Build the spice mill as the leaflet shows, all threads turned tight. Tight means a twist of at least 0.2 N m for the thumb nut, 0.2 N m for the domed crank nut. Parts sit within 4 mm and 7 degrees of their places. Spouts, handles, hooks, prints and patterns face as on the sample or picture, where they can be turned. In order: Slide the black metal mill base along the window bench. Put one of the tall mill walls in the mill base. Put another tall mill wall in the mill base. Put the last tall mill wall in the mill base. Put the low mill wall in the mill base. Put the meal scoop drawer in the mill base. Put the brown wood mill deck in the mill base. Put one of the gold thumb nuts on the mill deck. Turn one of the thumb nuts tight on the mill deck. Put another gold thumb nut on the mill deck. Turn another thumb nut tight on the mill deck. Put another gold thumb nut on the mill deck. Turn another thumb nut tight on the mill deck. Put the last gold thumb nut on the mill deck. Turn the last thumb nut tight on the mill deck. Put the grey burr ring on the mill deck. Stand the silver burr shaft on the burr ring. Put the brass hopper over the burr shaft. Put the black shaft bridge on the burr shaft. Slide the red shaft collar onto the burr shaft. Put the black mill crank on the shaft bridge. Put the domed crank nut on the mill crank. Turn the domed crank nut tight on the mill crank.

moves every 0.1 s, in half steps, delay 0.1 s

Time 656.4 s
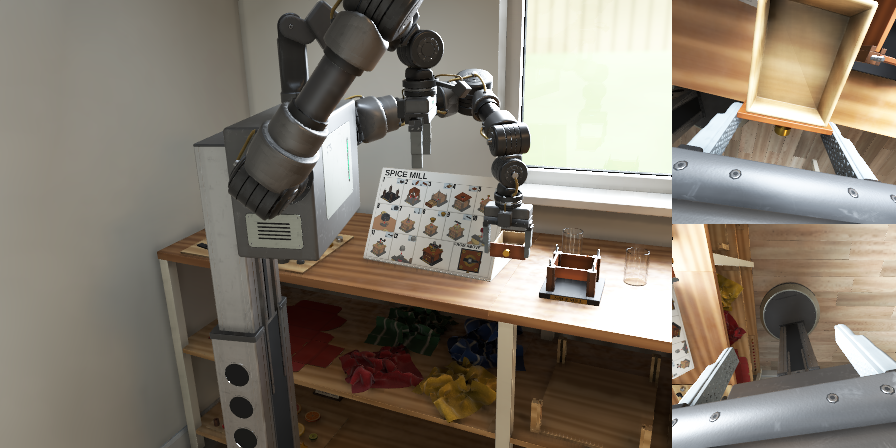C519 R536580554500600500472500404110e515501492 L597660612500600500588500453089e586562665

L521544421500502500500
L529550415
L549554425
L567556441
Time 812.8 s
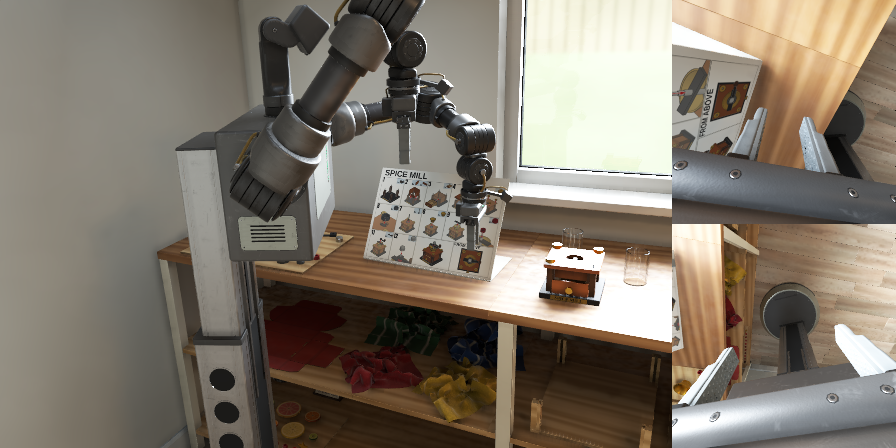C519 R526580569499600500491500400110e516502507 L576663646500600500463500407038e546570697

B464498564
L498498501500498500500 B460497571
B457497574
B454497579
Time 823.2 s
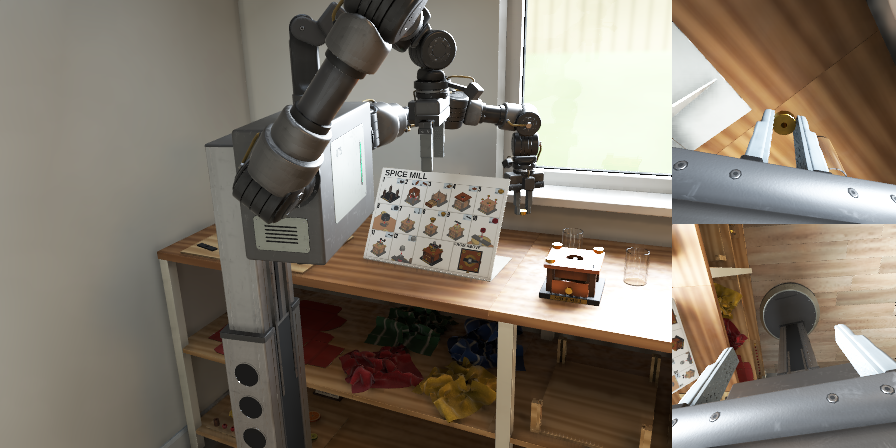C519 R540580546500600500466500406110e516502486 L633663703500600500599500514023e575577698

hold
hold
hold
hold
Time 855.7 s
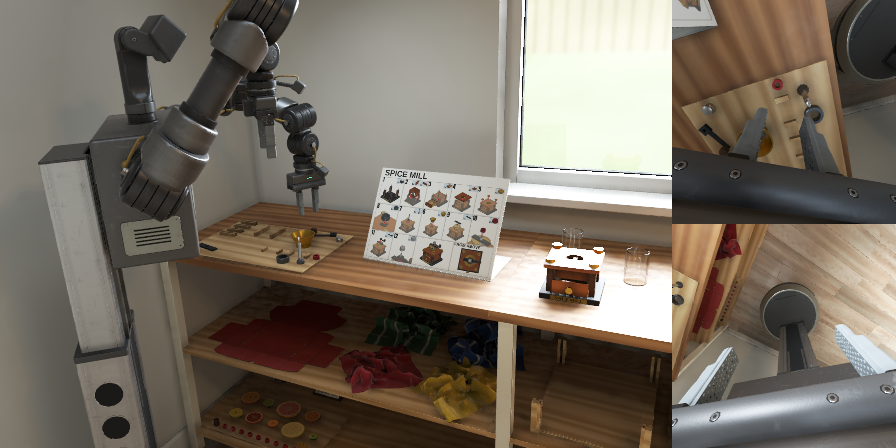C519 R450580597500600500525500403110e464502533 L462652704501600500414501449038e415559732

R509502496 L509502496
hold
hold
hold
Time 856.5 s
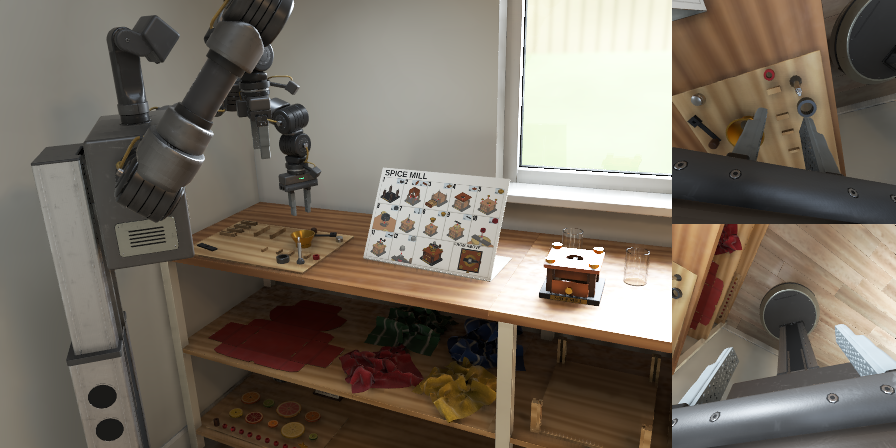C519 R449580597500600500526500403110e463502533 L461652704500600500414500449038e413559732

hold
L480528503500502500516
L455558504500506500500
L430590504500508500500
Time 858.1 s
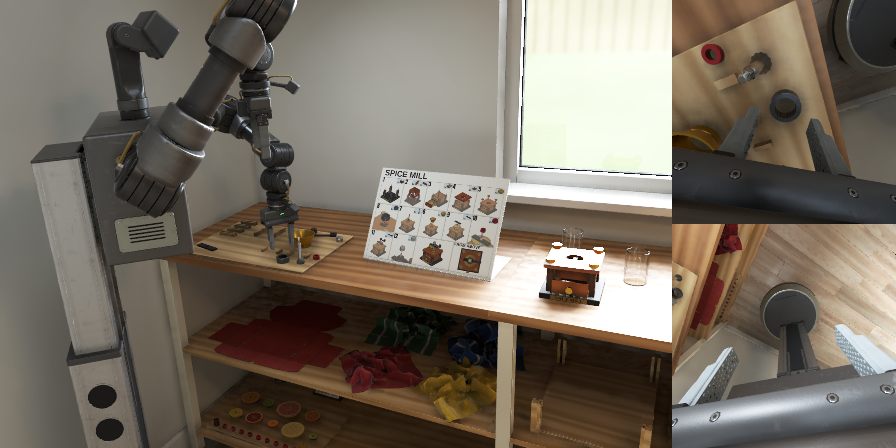C519 R450580597500600500526500403110e464501534 L443683705500600500411500455054e406578737

L500542500
L498532499
L500516500
L500506500
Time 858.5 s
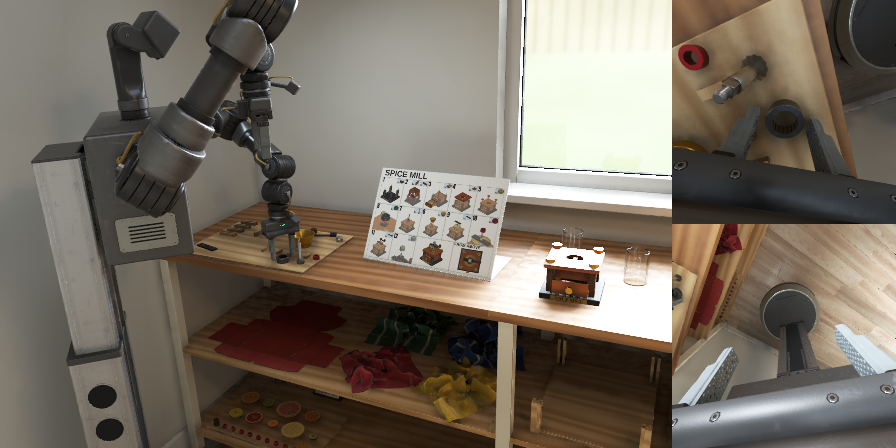C519 R450580597500600500526500403110e464501534 L443690705500600500411500455054e407582736

hold
hold
L500500500500500500460
L500500500500500500460
L500500500500500500460
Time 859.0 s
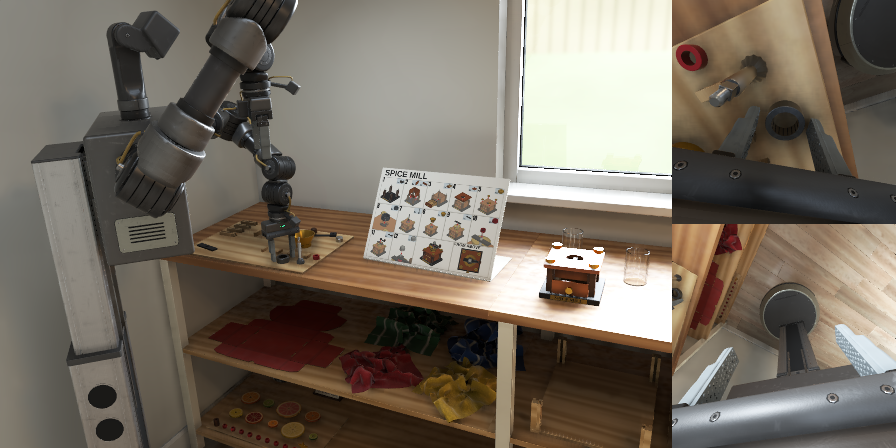C519 R450580597500600500526500403110e464501534 L443690705500600500411500455052e407582736

L500498500500500500460
L500498500501500498460
hold
hold
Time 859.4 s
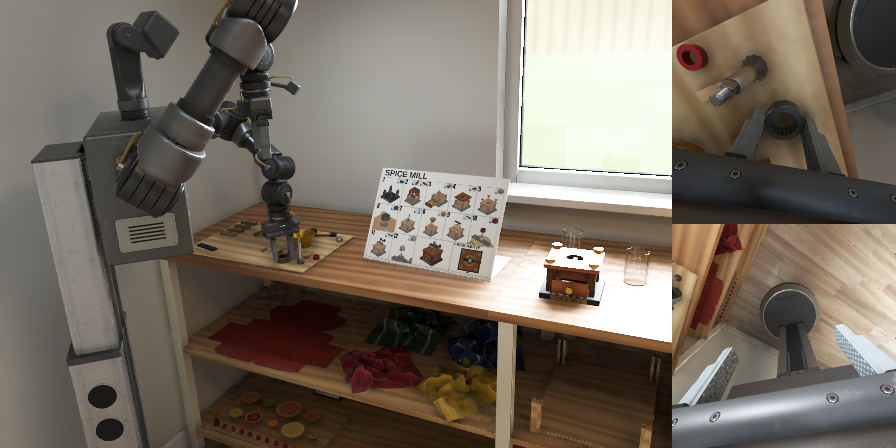C519 R450580597500600500526500403110e464501534 L444690705501600500411501455041e407582736

hold
L499472498
L501442498
L501406498
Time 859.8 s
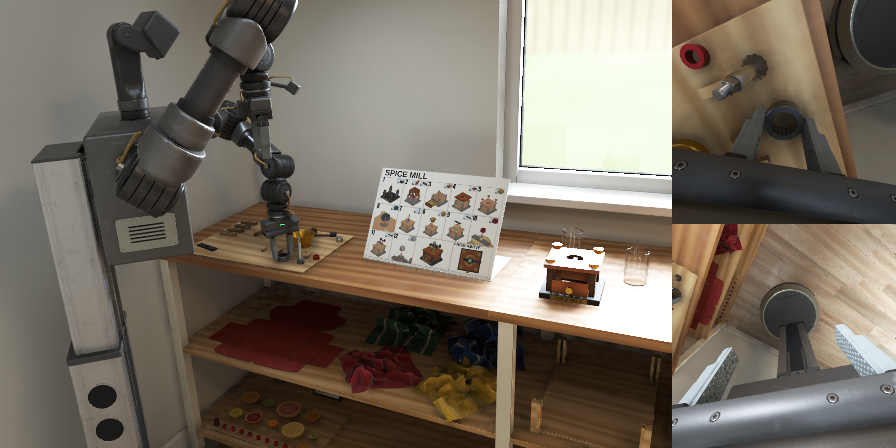C519 R450580597500600500526500403110e464501534 L444685705501600500411501455041e406579737

L502388499e479438506
L518382501499496502500e489434503
L539390501499490502500e510434493
L564406502499486502500
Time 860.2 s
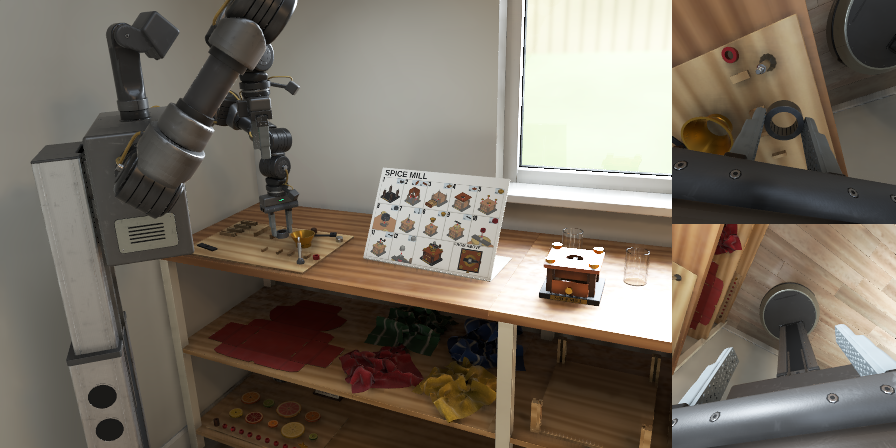C519 R449580597500600500526500403110e464501534 L447663705501600500412501453041e403567738

L577422500500484500500
L571444498500486500500
L552460499500490500500
L528480498
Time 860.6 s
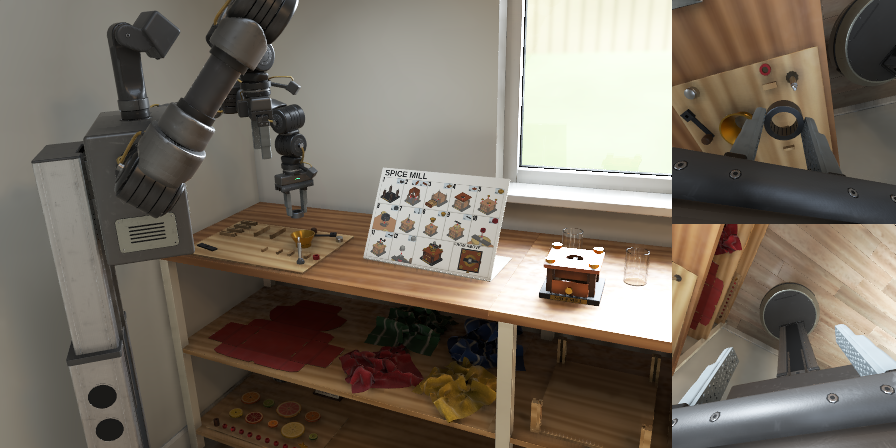C519 R450580597500600500526500403110e464501534 L460651705500600500417500445041e411560734

L509490498500498500500
L500498500
hold
hold
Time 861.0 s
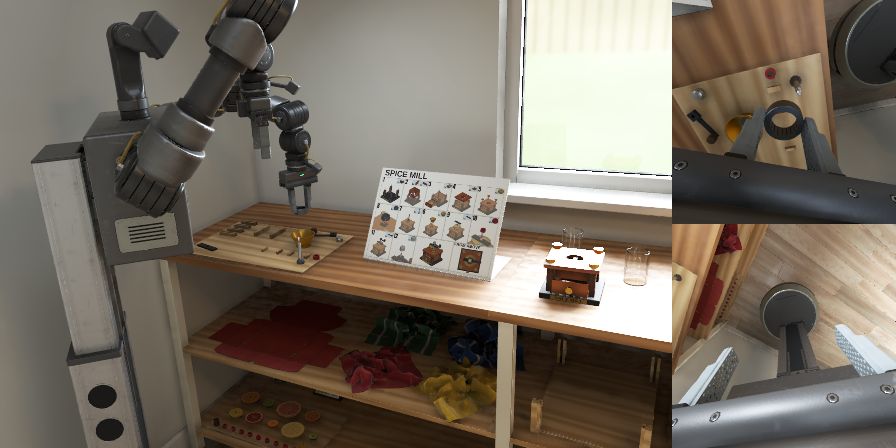C519 R450580597500600500526500403110e464501534 L461650704500600500417500444041e412560733

B502500498
B509500491
B520500483
B531500478
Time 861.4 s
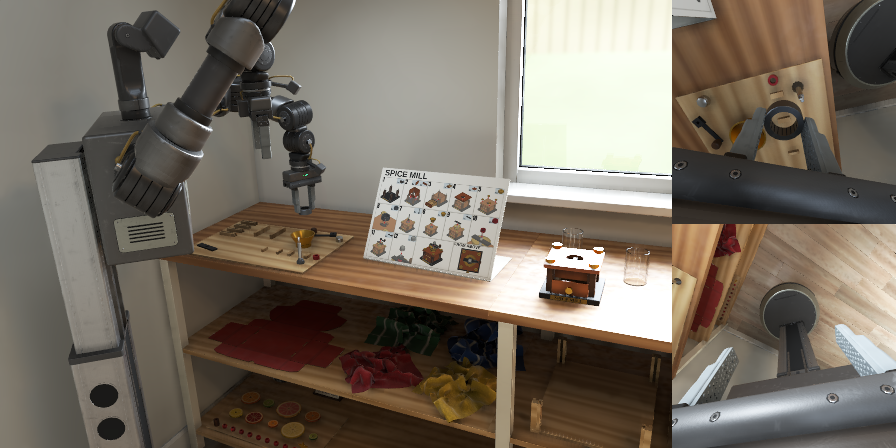C519 R454579593500600500520500402110e466501531 L472650700501600500414501449041e423560732

B541500476
B549500469
L506502500 B556499460
B562499452
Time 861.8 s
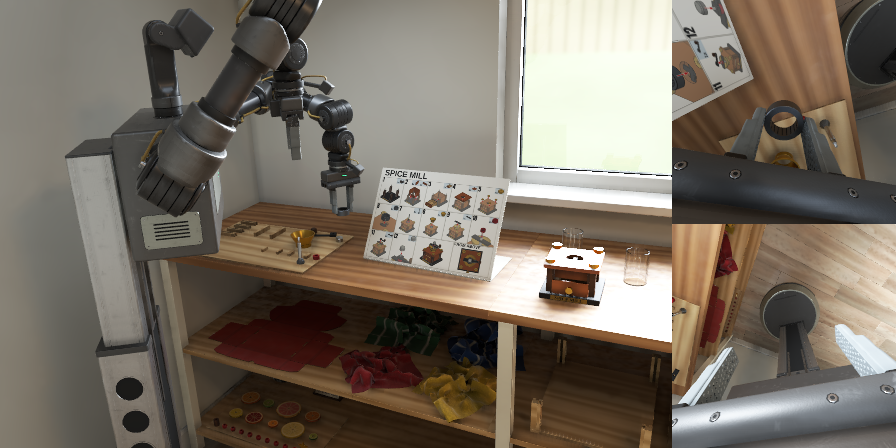C519 R475580589500600500510500400110e480501524 L504650693500600499409500458041e460560729

B564499448
B567499445
R502500494 B568498441
B567498440
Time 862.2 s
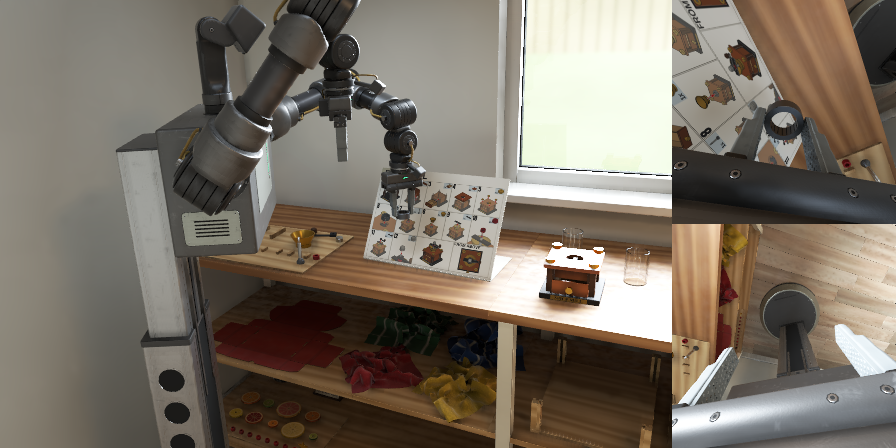C519 R503580576500600500493500400110e497501511 L549650674500600500403500474041e512560717

B563498442
B558498447
B553499451
B546499458
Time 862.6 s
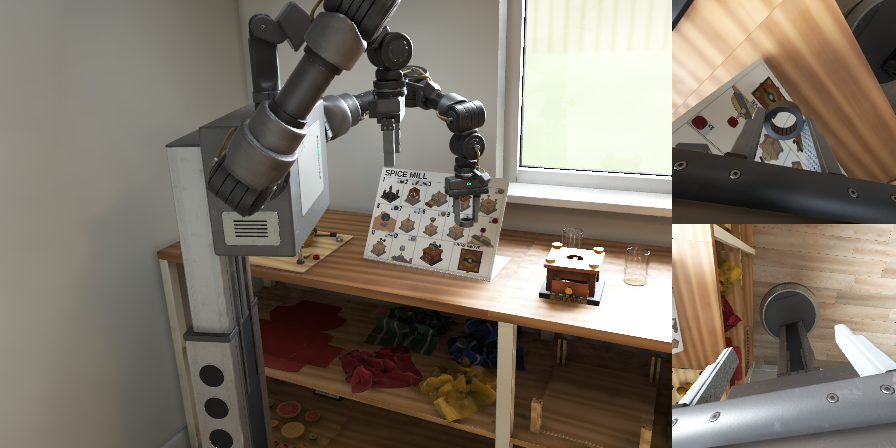C519 R526580559500600500477500403110e509501497 L587650649500600500401500490041e557560697

B536500466
B526500473
R493498504 B515500484
L492494506
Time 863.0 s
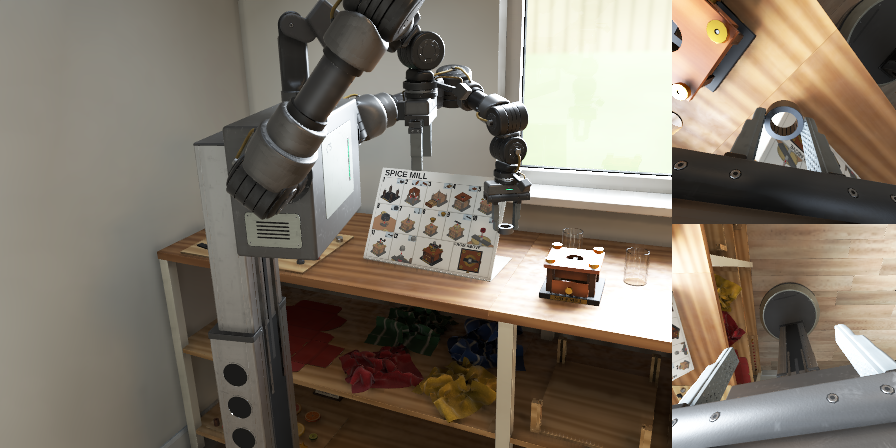C519 R537580550499600500470500405110e514501490 L604651635499600500400499497041e577560686

hold
hold
hold
L503502497
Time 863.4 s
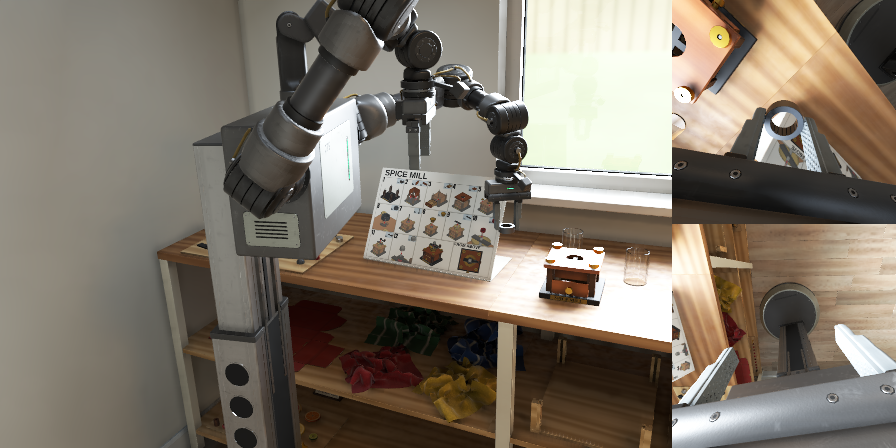C519 R535580551500600500470500405110e514501490 L602650636500600499400500497041e577560686

hold
hold
hold
hold
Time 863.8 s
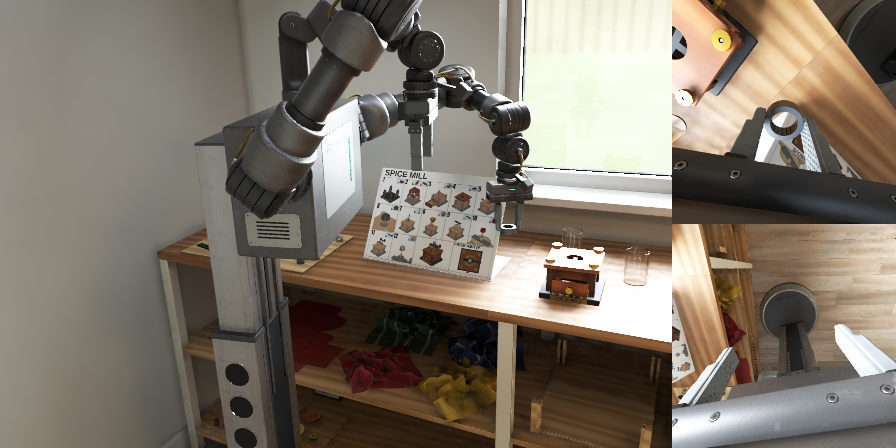C519 R535580550500600500470500405110e514501490 L603650635500600500400500497041e577560686

hold
hold
L526506495500496500500
L553512491500490500500
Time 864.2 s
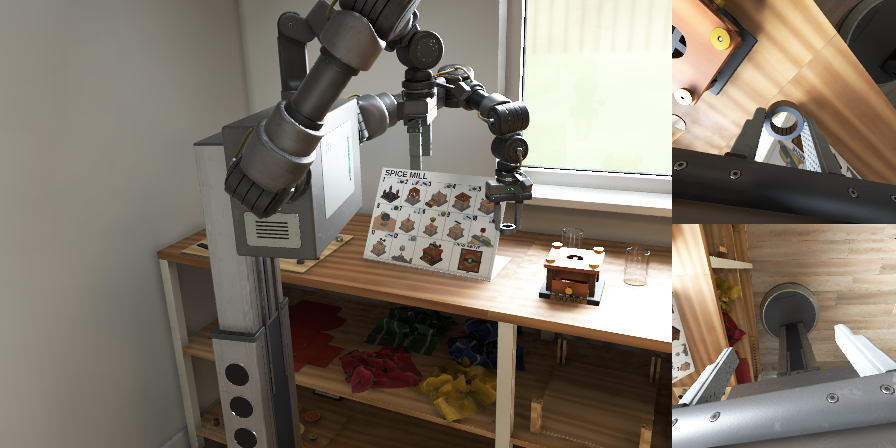C519 R535580551500600500470500405110e514501490 L604651635500600500400500497041e577560685

L582520484500486500500
L600526479500482500500
L613528477501480498500
L614528475501480498500
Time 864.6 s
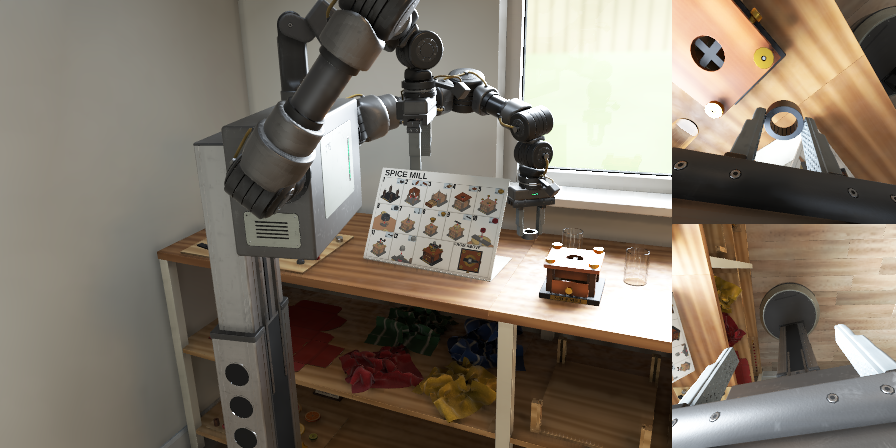C519 R535580551500600500470500405110e514501490 L623655631499600499401499485041e584563673

L610526474501480498500
L600524473501482498500
L580518478501484498500
L557514483501490498500
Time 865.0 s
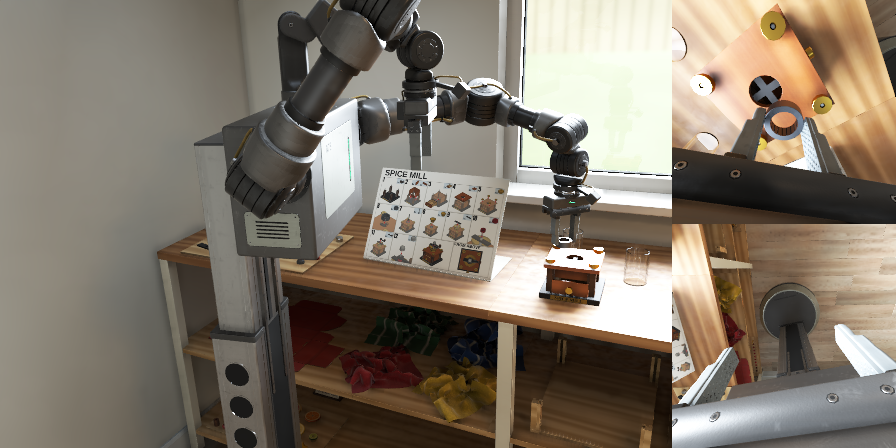C519 R535580551500600500470500405110e514501490 L642660626499600500404499473041e591569653

L531506493501494498500
L511502497
hold
hold
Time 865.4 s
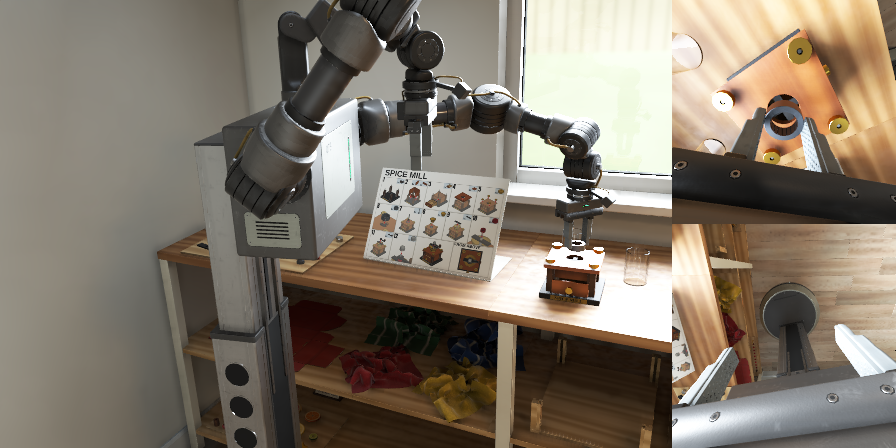C519 R535580551500600500470500405110e514501490 L646661625500600500404500470041e592571648

hold
L499514504
L498526506
L498532506
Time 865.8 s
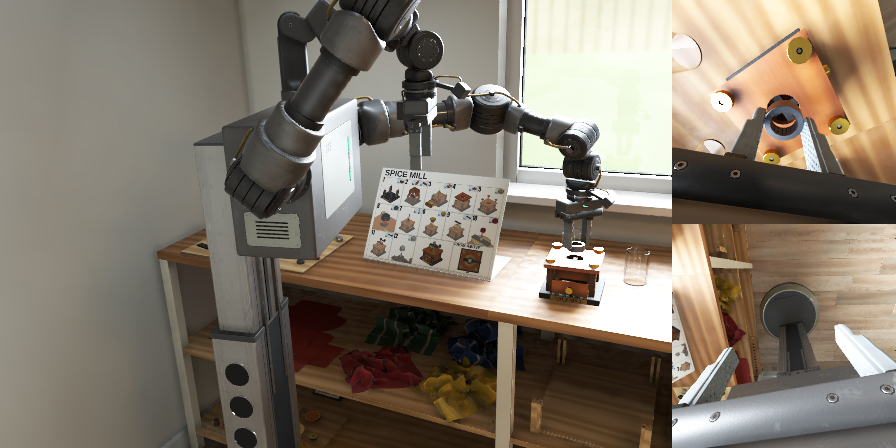C519 R535580550500600500470500405110e514501490 L646664626500600500404500471041e592573648

L499524504
L499514502
L500504500
hold
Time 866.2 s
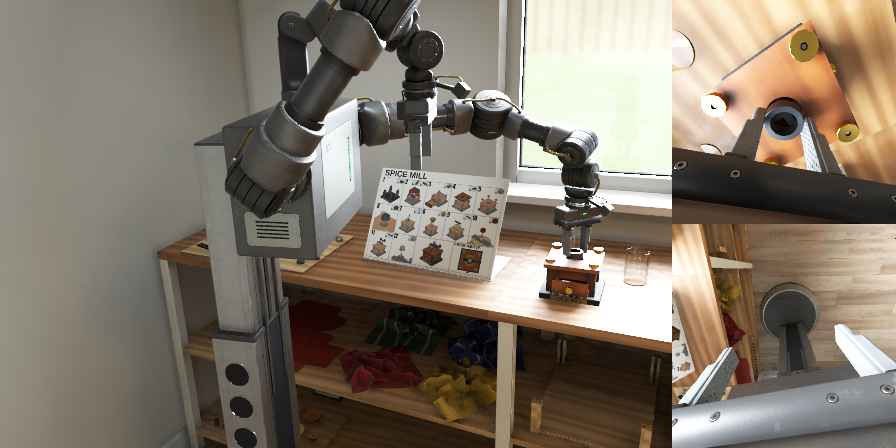C519 R535580551500600500470500405110e514501490 L646667626500600500404500471041e592575648

hold
hold
L500500500
L500502500
L498504499
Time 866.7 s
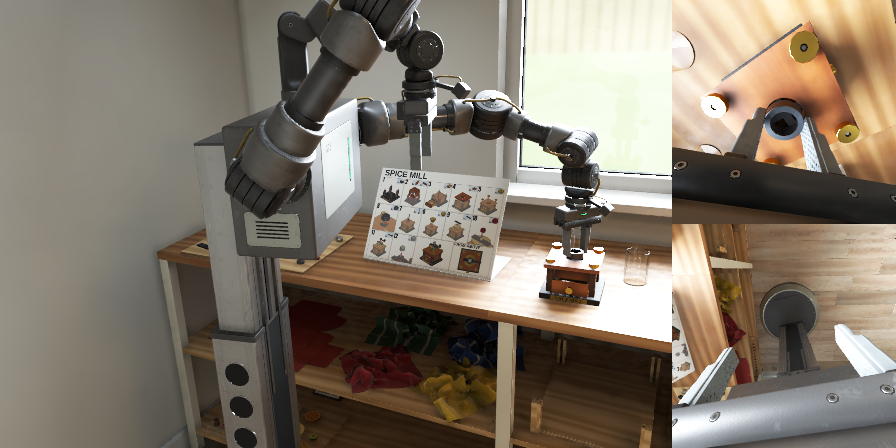C519 R535580551500600500470500405110e514501490 L646667626500600500404500471041e592575648

L498506499
L500508500
L500510500
L500508500
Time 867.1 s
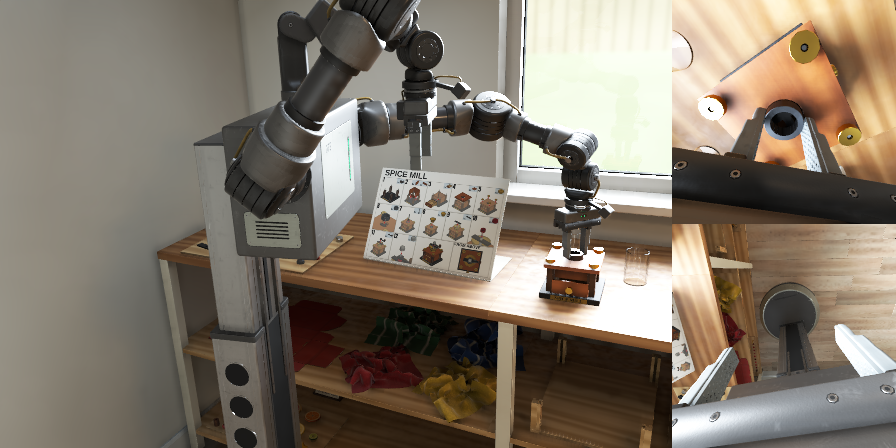C519 R535580551500600500470500405110e514501490 L646669626500600500404500471041e592576647

hold
hold
L498500499500500500513
hold
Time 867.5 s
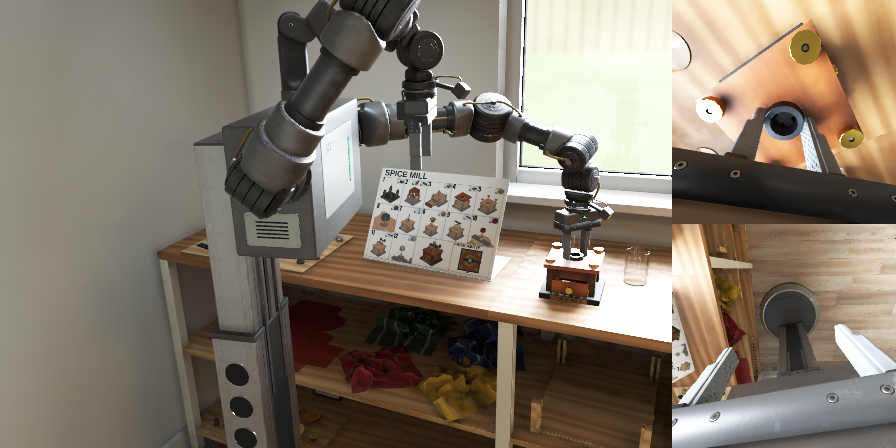C519 R535580551500600500470500405110e514501490 L646670626500600500404500471045e592577647

L500500500
hold
hold
hold
L493472502
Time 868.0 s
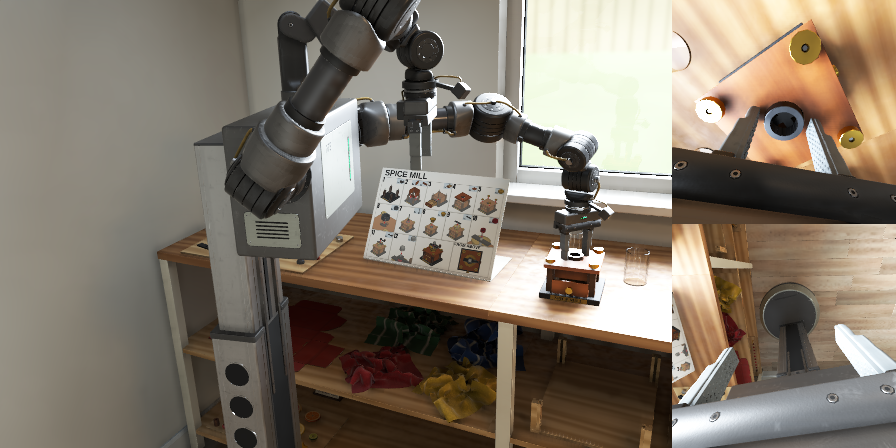C519 R535580551500600500470500405110e514501490 L646670626500600500404500471054e592577647

L487448502
L489452503
L493478502
hold
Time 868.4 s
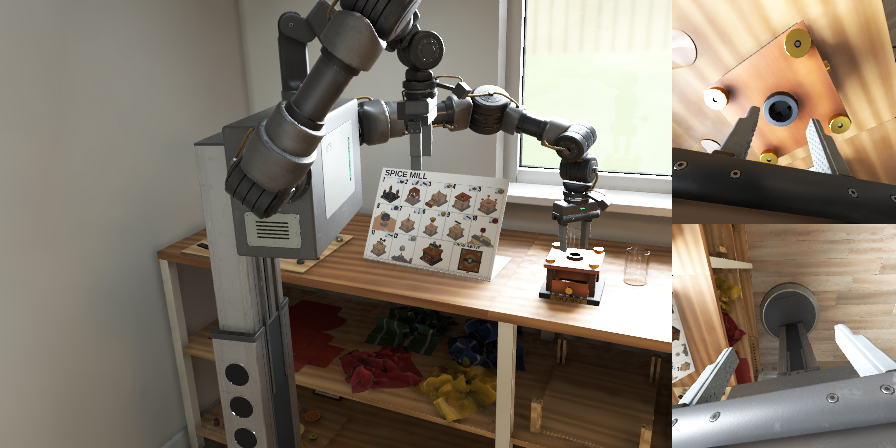C519 R535580551500600500470500405110e514501490 L644662627500600500404500470054e591571651

hold
hold
hold
L454486509500504500473
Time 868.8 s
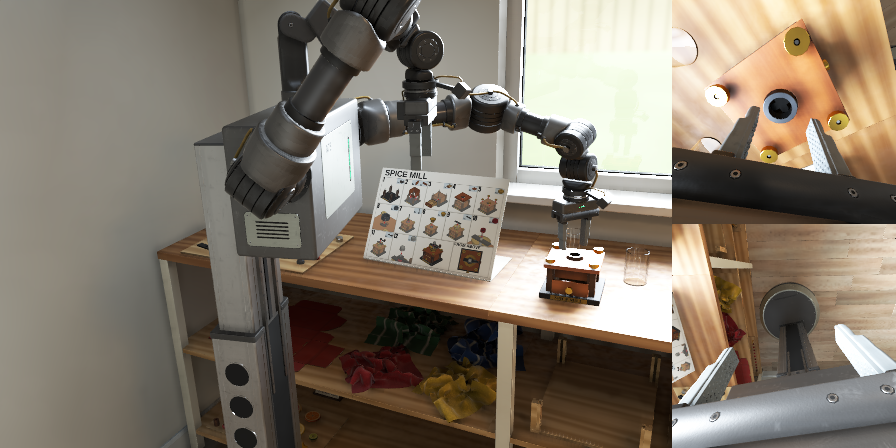C519 R536580550500600500470500405110e514501490 L644662627500600500404500471054e591571651

L410474522500506500500e471462604
L379466529500506500500
L372468531500506500500
L371472527500506500500
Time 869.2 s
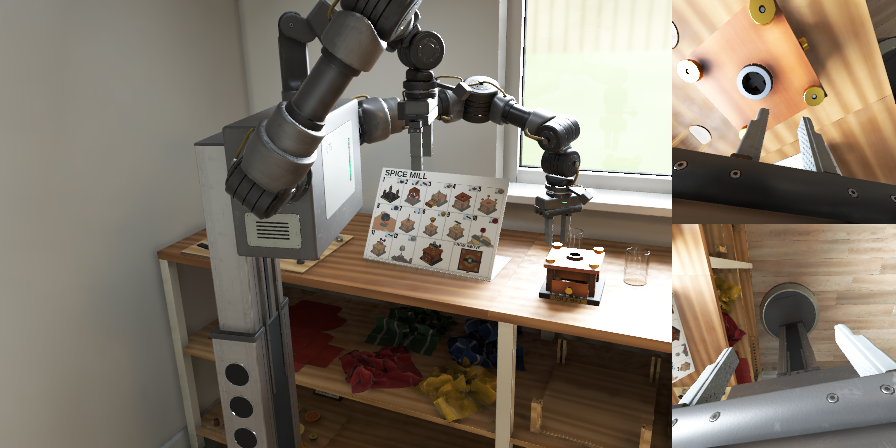C519 R535580551500600500470500405110e514501490 L628658631500600500404500474027e585565672

L379474521499506502500
L402480515499506502500
L428484510
L458492507
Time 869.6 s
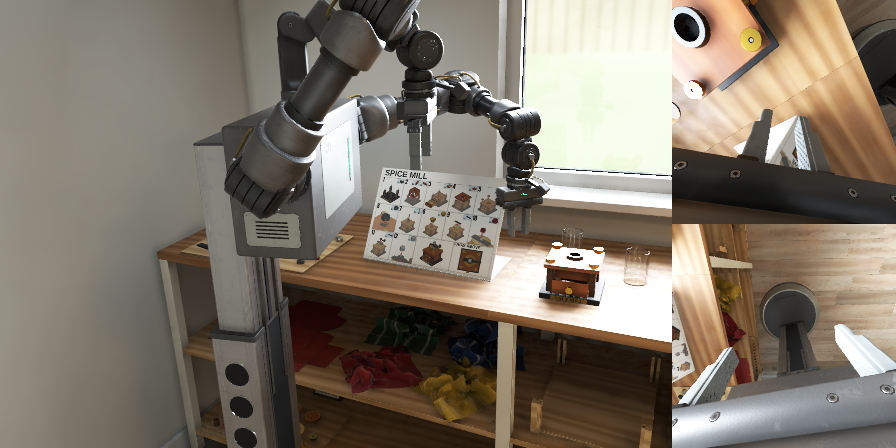C519 R535580551500600500470500405110e514501490 L606653635501600500403501478027e578563685

L482496503
hold
hold
hold
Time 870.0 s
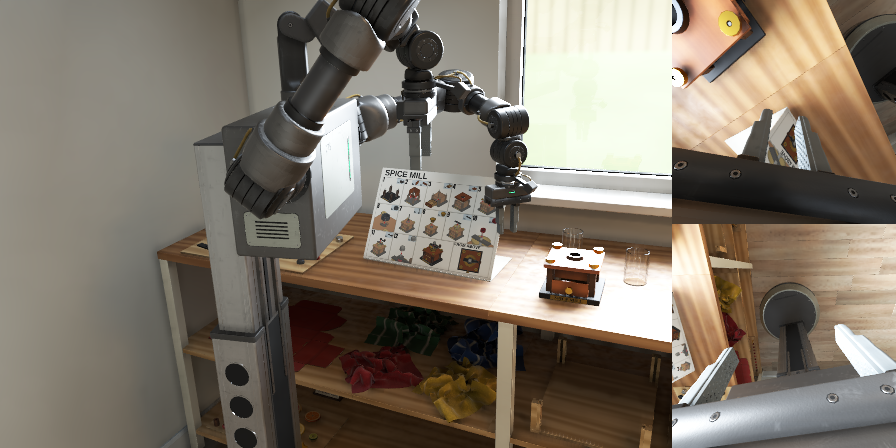C519 R535580551500600500470500405110e514501490 L603653636500600500402500478027e577563687

B498500502
B491500507
B481500517
B470499528
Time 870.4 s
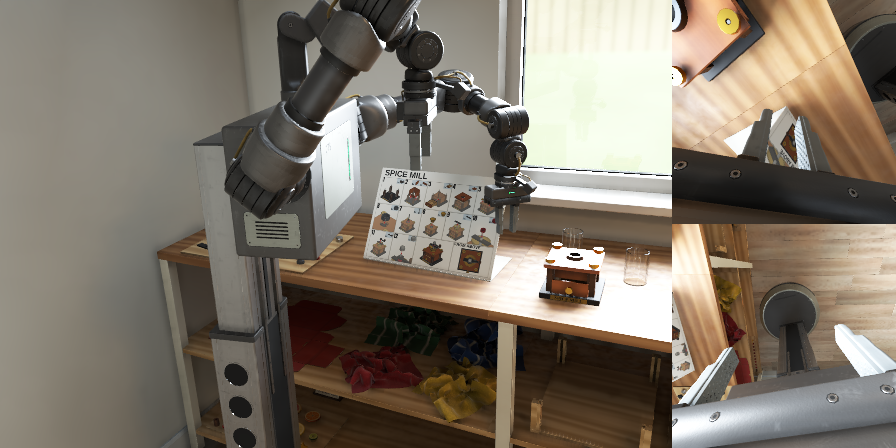C519 R534580551499600500471500404110e512501492 L601653637500600500403500477027e572563689

L490496505 B460498538
R490496507 B450498544
B443497549
L496496501 B438497553
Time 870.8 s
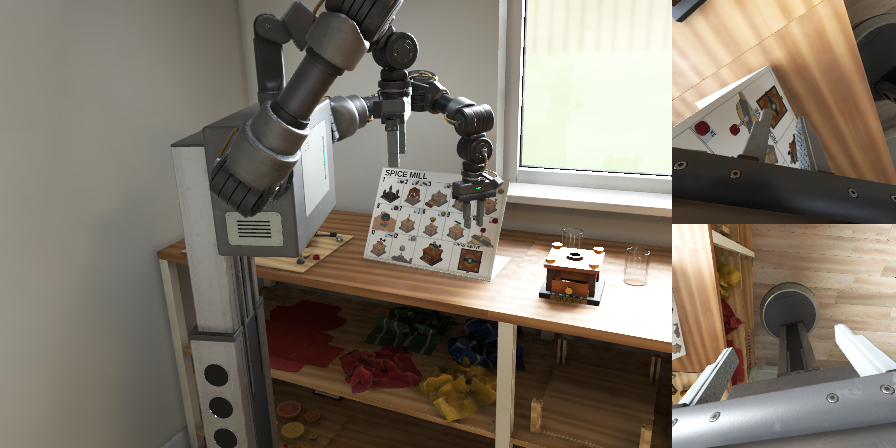C519 R519580565499600500481500402110e503501504 L575653658500600500406500466027e538563707

R497500497 B434496557
B433496557
B432496558
B434496554
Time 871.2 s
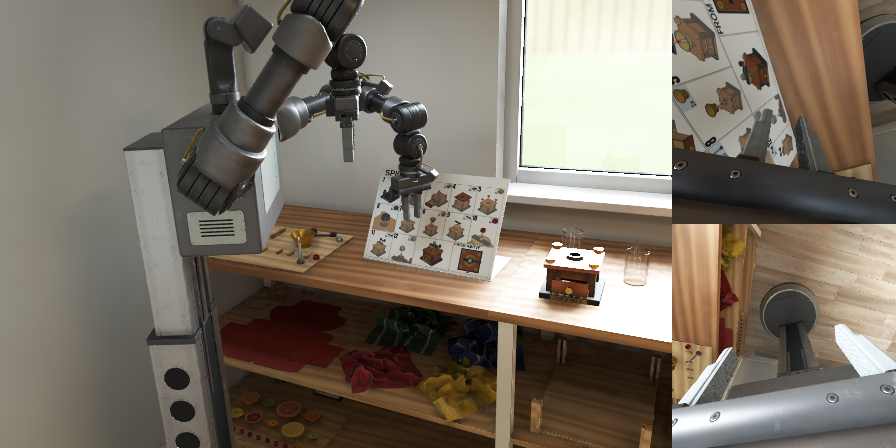C519 R493580581500600500499500400110e488501518 L532653682500600500413500451027e487563725

B437497552
B444497546
B449498542
B458498535
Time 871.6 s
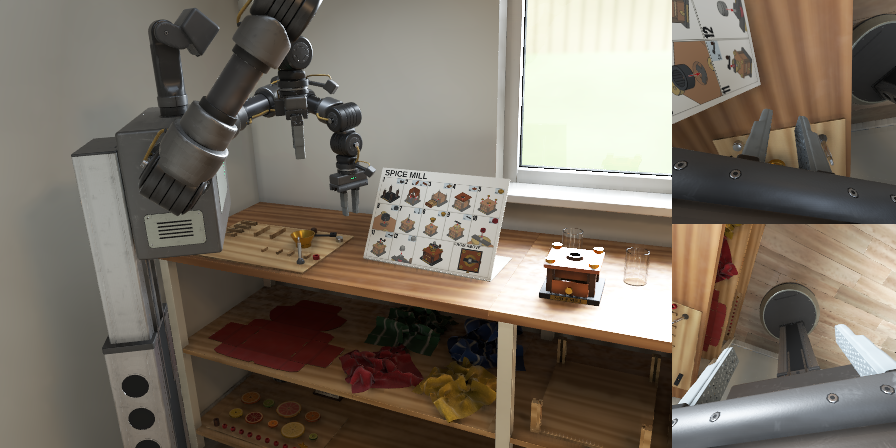C519 R466580592500600500514500401110e472501529 L490652698501600500422500438027e441563733

L505502497 B468499526
B479499518
R509502498 B489499508
L509502498
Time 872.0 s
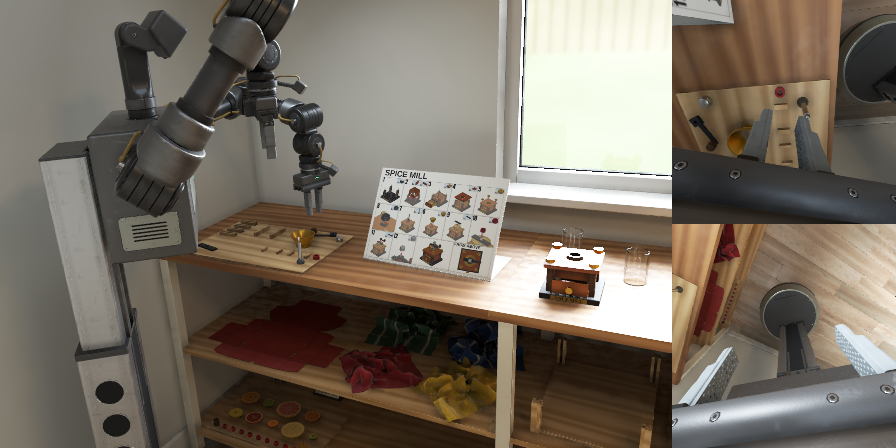C519 R452580595500600500521500402110e465501532 L469652702501600500426500433027e422563734

hold
hold
hold
hold
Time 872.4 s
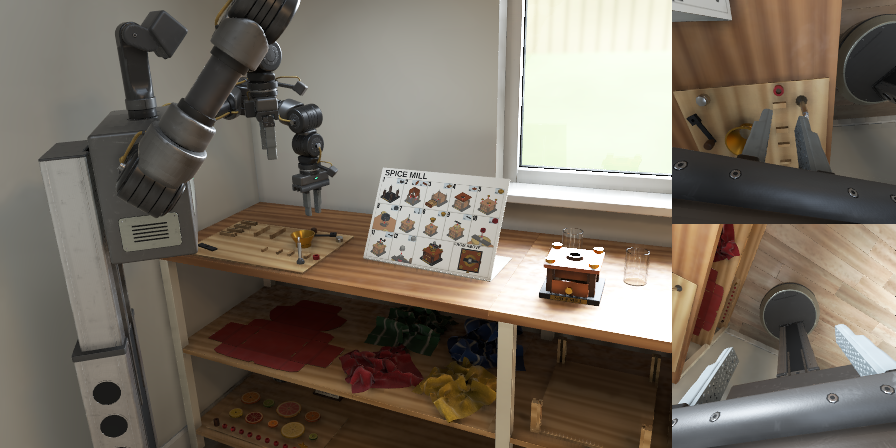C519 R454580595500600500521500402110e465501531 L471653702500600500426500433027e423563734

hold
hold
hold
hold
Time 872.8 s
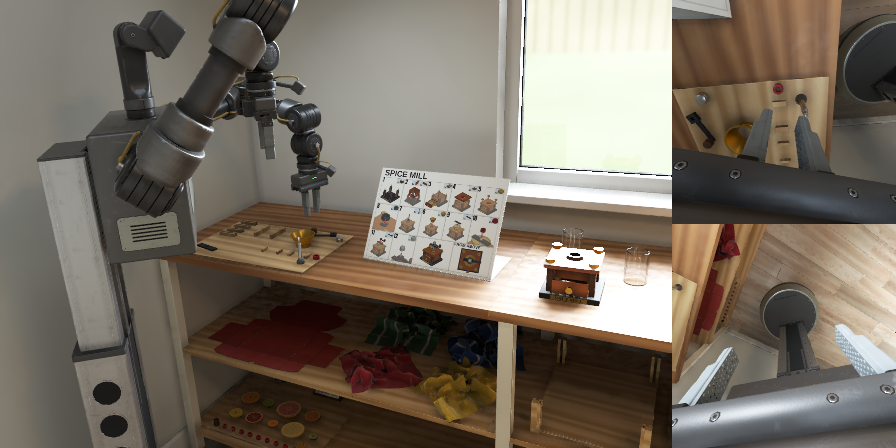C519 R453580595500600500521500402110e465501532 L470652702500600500426500433027e423563734

hold
L482512497e493500504
L466526494e485506508
L452540492
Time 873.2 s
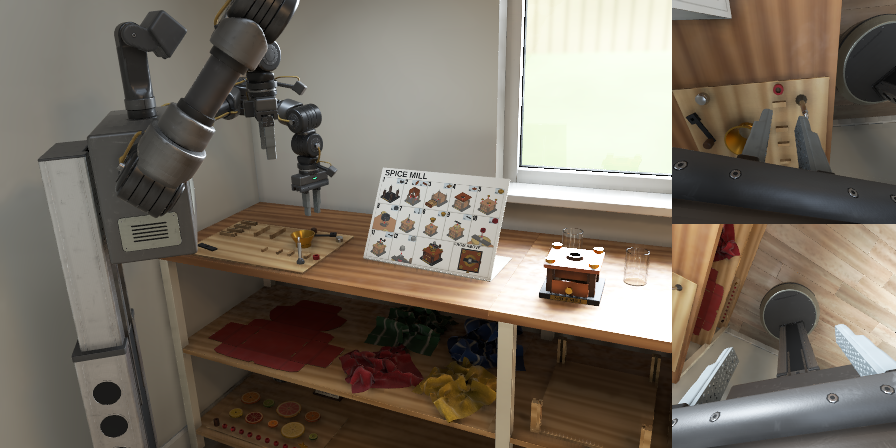C519 R453580595500600500521500402110e465501532 L468654702500600500426500432027e421564734

L446544491500502500500
L452540492
L464530494
L482514497
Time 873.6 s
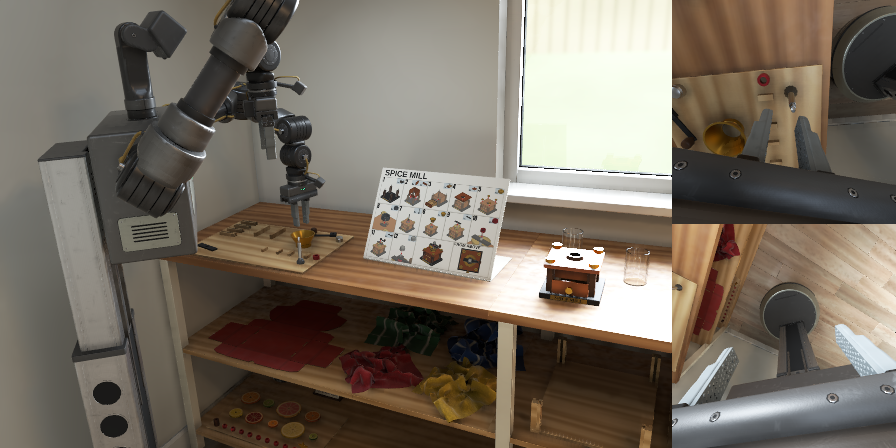C519 R453580595500600500521500402110e465501531 L458662700500600500426500433027e417568737

L492506498
hold
hold
hold
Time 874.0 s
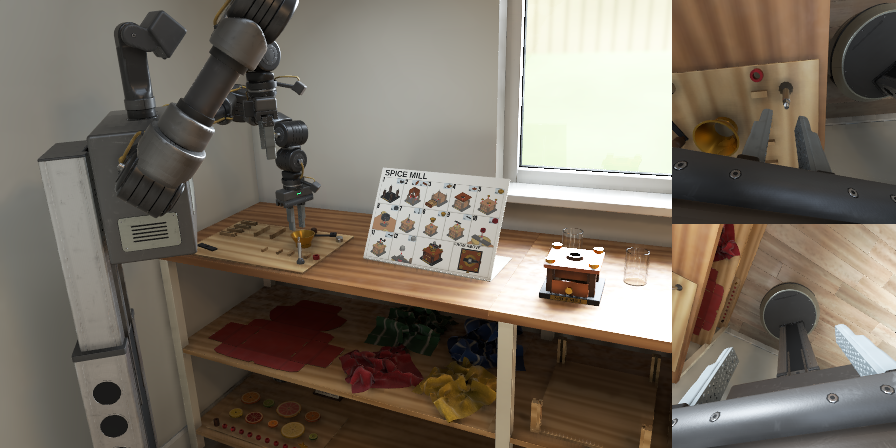C519 R453580595500600500521500402110e465501531 L457663700500600500426500433027e417569737

L499524496
L500550492
L500570494
L501568496
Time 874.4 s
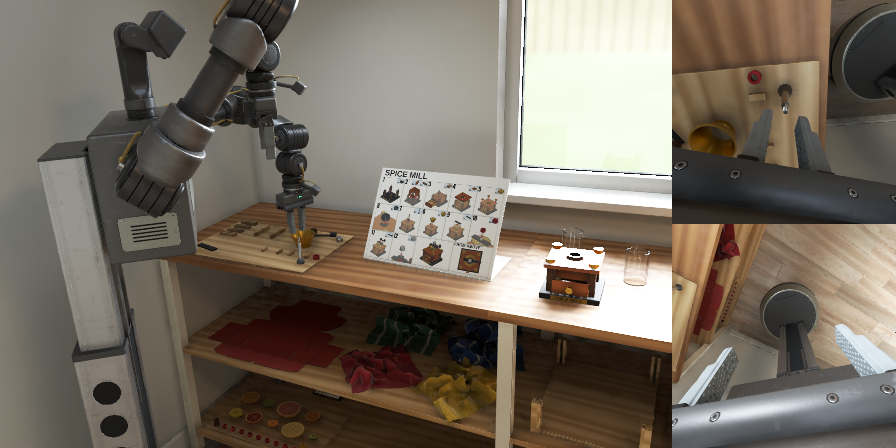C519 R453580595500600500521500402110e465501531 L457669699500600500426500433027e419573736

L500558500
L498542499
L500522500
hold
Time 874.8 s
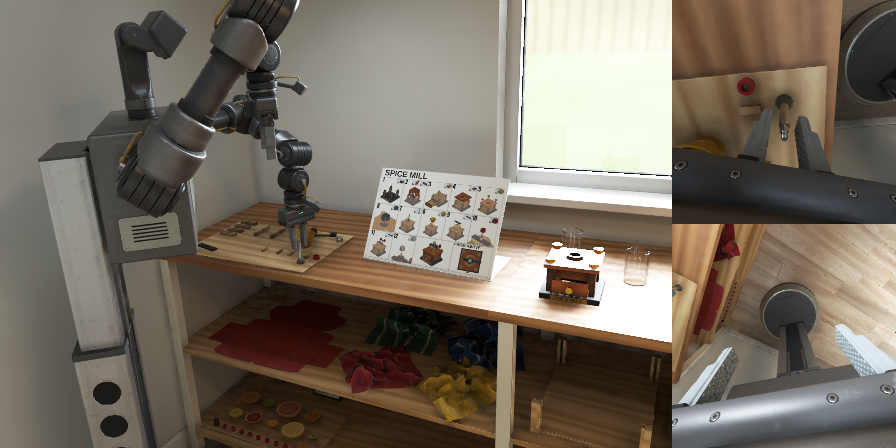C519 R453580595500600500521500402110e465501532 L457680699500600500426500433027e421579736

L501500498
hold
hold
L500500500500500500473
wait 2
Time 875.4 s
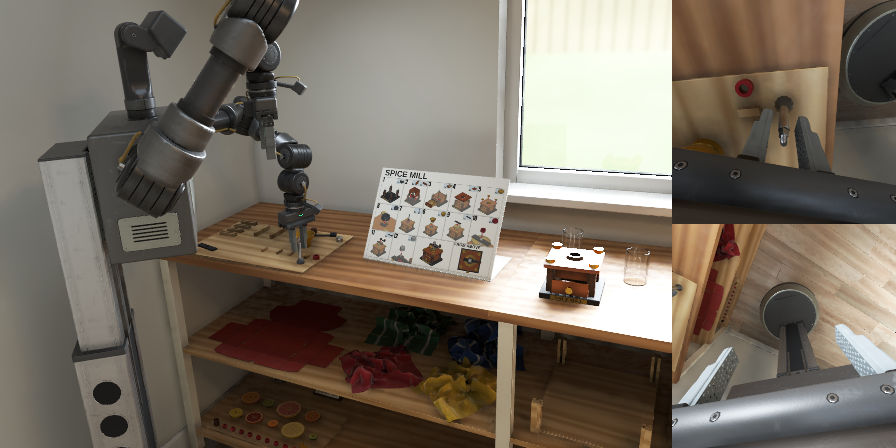C519 R453580595500600500521500402110e465501531 L457680699500600500426500433023e421579735

hold
hold
hold
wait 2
L500472500e497476503
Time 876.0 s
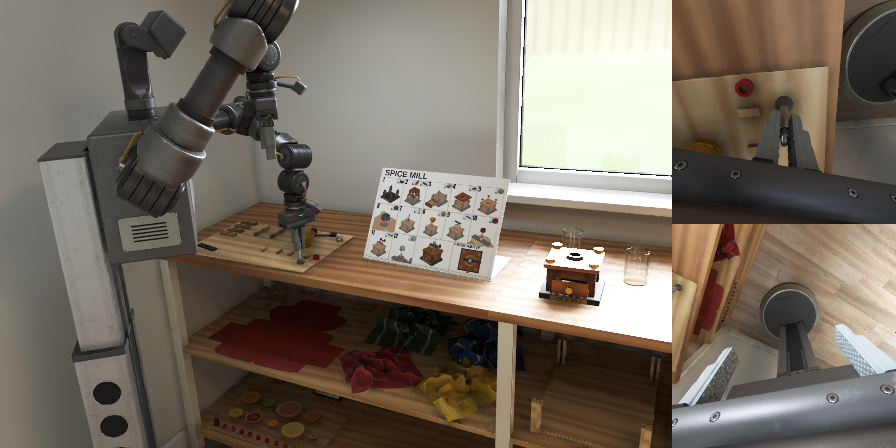C519 R453580595500600500521500402110e465501531 L457680699500600500426500433010e421579735

L502442501
L515410505500502500500
L531396507500506500500
L547392512500508500500
